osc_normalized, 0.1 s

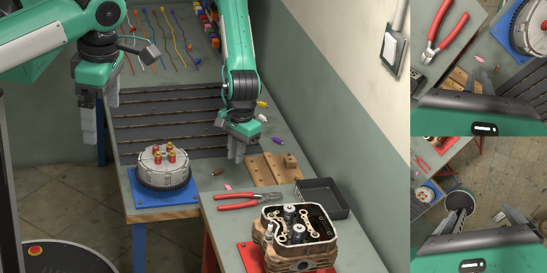R 394 -424 502, 0 0 -100, 0 -100 0, 110. L 574 73 111, -1 -1 -100, -83 56 0, 16. Base. Camera 728 -1354 1138, -14 82 -56, 98 20 5

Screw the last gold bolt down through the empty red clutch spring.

[0.000, 0.000, 0.000, 0.000, 0.000, 0.000, -1.00, 0.110, 0.030, -0.028, 0.005, -0.002, 0.099, 0.70, 0.000, 0.000, 0.000]
